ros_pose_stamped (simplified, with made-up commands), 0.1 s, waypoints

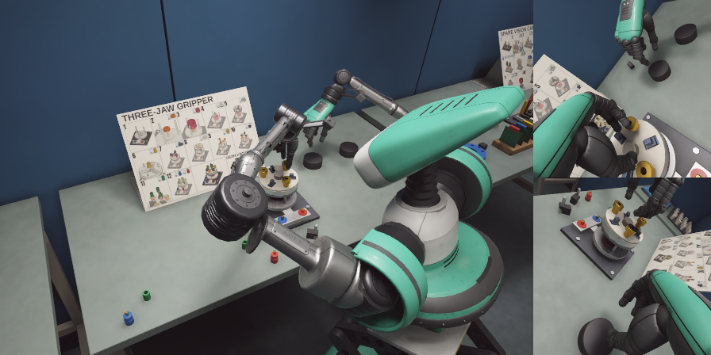R 519 -279 114, 0 0 -100, 18 98 0, 21, tips 15 22 124, 15 72 126, 6 44 74, -10 40 66, -21 39 59. L 476 -58 174, -1 0 -100, -70 72 1, 36, tips 15 -21 124, 24 -72 125, 6 -72 125, -10 -40 66, -22 -39 59. Base. Camera -62 700 840, 49 -61 -62, -77 -64 2
right_pose: {position: {x: 0.5187, y: -0.2785, z: 0.1136}, orientation: {x: -0.091, y: -0.996, z: -0.001, w: 0.000}}
right_gripper: {position: 0.0214}
right_thumb: {thumb_x: 0.0148, thumb_y: 0.0216, thumb_z: 0.1243}
right_index: {index_x: 0.0149, index_y: 0.0725, index_z: 0.1256}
right_middle: {middle_x: 0.0062, middle_y: 0.0436, middle_z: 0.0738}
right_ring: {ring_x: -0.0097, ring_y: 0.0401, ring_z: 0.0662}
right_little: {little_x: -0.0215, little_y: 0.0390, little_z: 0.0594}
left_pose: {position: {x: 0.4763, y: -0.0576, z: 0.1743}, orientation: {x: 0.376, y: -0.927, z: -0.002, w: 0.005}}
left_gripper: {position: 0.0356}
left_thumb: {thumb_x: 0.0148, thumb_y: -0.0214, thumb_z: 0.1239}
left_index: {index_x: 0.0240, index_y: -0.0719, index_z: 0.1254}
left_middle: {middle_x: 0.0064, middle_y: -0.0721, middle_z: 0.1254}
left_ring: {ring_x: -0.0102, ring_y: -0.0400, ring_z: 0.0659}
left_little: {little_x: -0.0216, little_y: -0.0387, little_z: 0.0592}
base: {forward: 0.0000, left: 0.0000, turn_left: 0.000}

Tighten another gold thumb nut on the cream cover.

right_pose: {position: {x: 0.5194, y: -0.2792, z: 0.1143}, orientation: {x: -0.093, y: -0.996, z: -0.001, w: -0.001}}
right_gripper: {position: 0.0217}
right_thumb: {thumb_x: 0.0144, thumb_y: 0.0211, thumb_z: 0.1246}
right_index: {index_x: 0.0144, index_y: 0.0714, index_z: 0.1256}
right_middle: {middle_x: 0.0061, middle_y: 0.0435, middle_z: 0.0739}
right_ring: {ring_x: -0.0098, ring_y: 0.0398, ring_z: 0.0647}
right_little: {little_x: -0.0209, little_y: 0.0388, little_z: 0.0592}
left_pose: {position: {x: 0.4827, y: -0.0652, z: 0.1743}, orientation: {x: 0.560, y: -0.829, z: -0.002, w: 0.003}}
left_gripper: {position: 0.0348}
left_thumb: {thumb_x: 0.0142, thumb_y: -0.0216, thumb_z: 0.1238}
left_middle: {middle_x: 0.0065, middle_y: -0.0715, middle_z: 0.1253}
left_ring: {ring_x: -0.0103, ring_y: -0.0400, ring_z: 0.0659}
left_little: {little_x: -0.0213, little_y: -0.0386, little_z: 0.0590}
base: {forward: 0.0001, left: 0.0002, turn_left: 0.001}
